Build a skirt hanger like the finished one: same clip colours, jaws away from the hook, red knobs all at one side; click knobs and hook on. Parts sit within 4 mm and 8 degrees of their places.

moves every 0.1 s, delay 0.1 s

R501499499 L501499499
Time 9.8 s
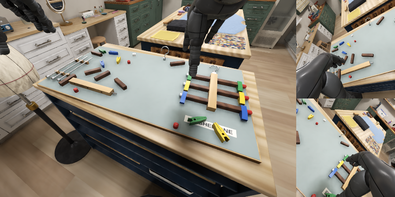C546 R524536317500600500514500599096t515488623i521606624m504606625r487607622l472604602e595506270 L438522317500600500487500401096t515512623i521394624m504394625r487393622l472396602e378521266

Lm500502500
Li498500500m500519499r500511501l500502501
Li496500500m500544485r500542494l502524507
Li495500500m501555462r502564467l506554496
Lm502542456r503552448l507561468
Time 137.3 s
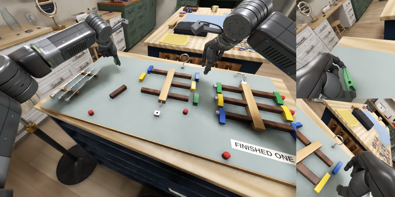C546 R557570360500600500514500599024t515519624i515575625m506543575r490540566l479539559e605549282 L458580397516598509544501410038t515490624i515417626m506456564r490459557l479460552e414543307

L541499455492522526500m500499499r500498499l500499499e521483504
L540500455493522527500
L540501455495522527500
L538504455498522527500
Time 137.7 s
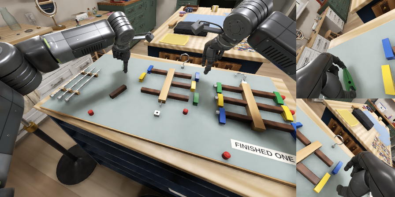C546 R557570360500600500514500599024t515519624i515575625m506543575r490540566l479539559e605549282 L472580380482598499516501401039t515490624i515417626m506455562r490457556l478458551e420537308

L537505456500521526500
L533507460502520525500e529490503
L528508465503518522500e529490502
L521510473503515519500
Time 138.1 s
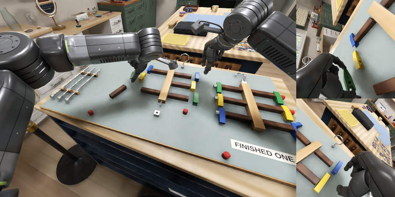C546 R557570360500600500514500599024t515519624i515575625m506543575r490540566l479539559e604549282 L485582364449586508487501401039t515490624i515417626m506455562r490457556l478458551e431533310

L514510481503512515500
L507508489502508510500
L502504495
L500501498500501501500
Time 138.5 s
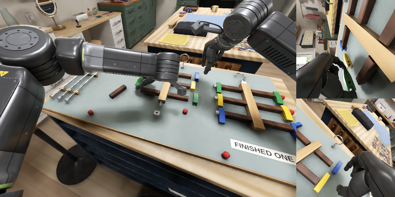C546 R557570360500600500514500599024t515519624i515575625m506543575r490540566l479539559e604549282 L491585357434572521470501405039t515490624i515417626m506455562r490457556l478458551e438531310

hold
hold
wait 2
L498499499
hold
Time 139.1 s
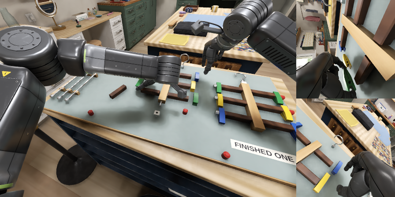C546 R557570360500600500514500599024t515519624i515575625m506543575r490540566l479539559e604549282 L491586356434572522469500405039t515490624i515417626m506455562r490457556l478458551e439531310

L498499499
hold
hold
L499504500
L498510500
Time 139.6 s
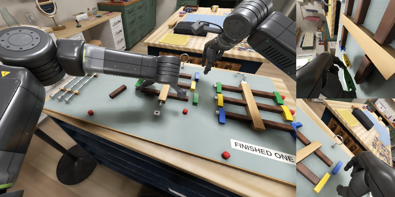C546 R557570360500600500514500599024t515519624i515575625m506543575r490540566l479539559e604549282 L491586356434572522469500405039t515490624i515417626m506455562r490457556l478458551e438531310

L498514499
L499512499
L499508499
L499505499
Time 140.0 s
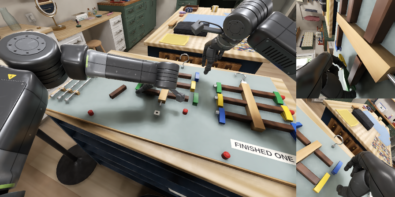C546 R557570360500600500514500599024t515519624i515575625m506543575r490540566l479539559e604549282 L490591356434572522469500405039t515490624i515417626m506455562r490457556l478458551e438534311

L499502499
hold
hold
L499499499500500499500t501491500i501509500
Lt500499500i500501500
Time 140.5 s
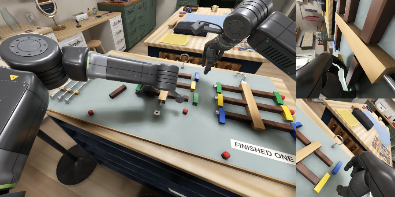C546 R557570360500600500514500599024t515519624i515575625m506543575r490540566l479539559e604549282 L490592357434572522469500405039t515490624i515417626m506455562r490457556l478458551e438535311

L499499499500500498500t500501500i500499500
L499499499499500498500t500501500i500499500
L499499499499500498500t500502500i500498500
Lt500503500i500498500
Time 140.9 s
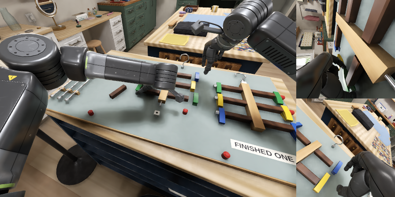C546 R557570360500600500514500599024t515519624i515575625m506543575r490540566l479539559e604549282 L490592356436573521469500405042t515492624i515414626m506455562r490457556l478458551e437535311

L499499499500500498500t500508500i500492500m500501504r500502504l500501503
L499497499t500507500i500493500m500502507r500501503
L499489499m500501508r500502507l501502506
L499480499500499499500m500501507r500500504l501501503e499489497
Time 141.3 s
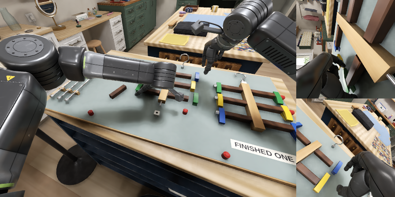C546 R557570360500600500514500599024t515519624i515575625m506543575r490540566l479539559e604549282 L490592356437575521469501405052t515499625i515407626m506457567r490458559l478459553e436535311

L497476499499496495500m500500505r500500504e495487496
L494477499497491491500r500500502l501501503
L487481497496484484500r500500502
L479483496496478478500r500500502
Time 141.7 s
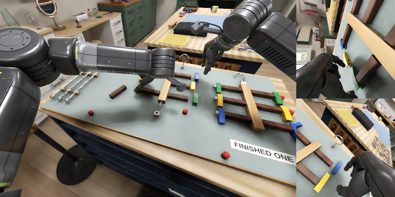C546 R557570360500600500514500599024t515519624i515575625m506543575r490540566l479539559e604549282 L489584356442580515476500403053t515500625i515407626m506457573r490459563l479461557e434532310

L474486494498474474500m500500501r500501501l500500501
L471489493500473473500r500501501l500500501
L471492491502474473500r500501501
L471493490504474473500e457509487
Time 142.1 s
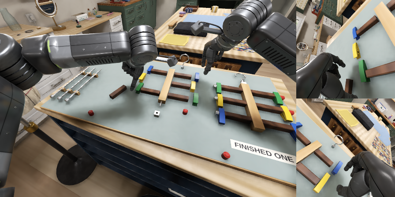C546 R557570360500600500514500599024t515519624i515575625m506543575r490540566l479539559e604549282 L481580353471596498510501401053t515500625i515407626m506457574r490459565l479461559e422533308

L471495489507474474500e457509484
L471496489509473475500
L472499488511473475500
L473501488513474476500
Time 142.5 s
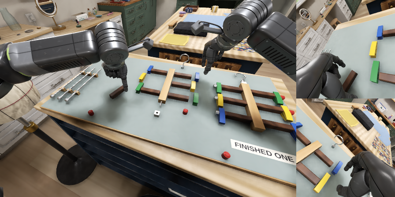C546 R557570360500600500514500599024t515519624i515575625m506543575r490540566l479539559e605549282 L471578350506600504544501410053t515500625i515407626m506457574r490460566l479461560e405537302

L475504488515474478500
L478507489516476481500
L485509491514480485500
L491510493511485490500
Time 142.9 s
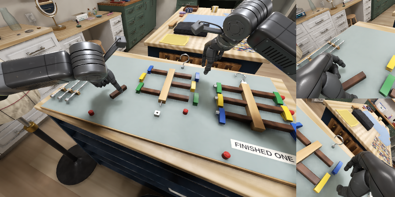C546 R557570360500600500514500599024t515519624i515575625m506543575r490540566l479539559e605549282 L462580347528591530572500430053t515500625i515407626m506457574r490460566l479461560e392544295

L497506496506491495500
L499503498
hold
hold
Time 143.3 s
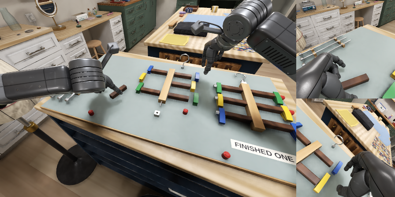C546 R557570360500600500514500599024t515519624i515575625m506543575r490540566l479539559e605549282 L461583346531587539579500438053t515500625i515407626m506457574r490460566l479461560e390548293

hold
L504505502t500496500i500504500e503499503
L507511506
L508516508t500496500i500504500
L507517507t500496500i500504500
